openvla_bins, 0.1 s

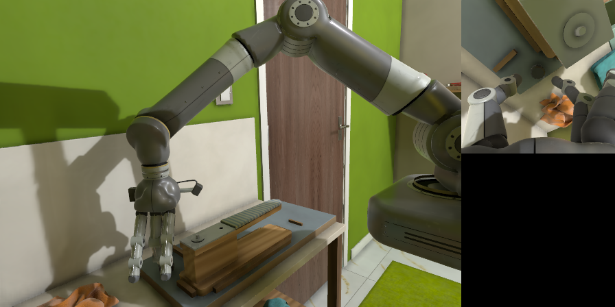R -158 223 643, 6 98 18, 2 18 -98, 59, tips 0 -44 176, 30 125 157, 0 38 178, -30 125 157. Camera 426, -6 -98 -18

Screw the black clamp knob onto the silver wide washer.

128 130 129 128 124 127 70 128 130 128 128 128 128 128 129 128 128 128 128
